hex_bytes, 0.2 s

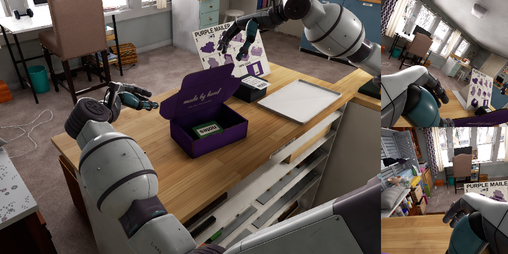R 142 368 1003, -53 79 -32, -50 2 87, 79, tips 21 8 154, 30 108 155, 6 107 155. L -130 455 807, 76 42 49, 51 8 -86, 34, tips 22 -31 153, 30 -85 155, 6 -85 154. Base. Camera 652, 0 57 82, 100 0 0

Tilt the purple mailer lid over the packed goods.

80980080080080080054480080080080080080080080080079C7F480983A9848D6B7A800800800800800800800800800800800800
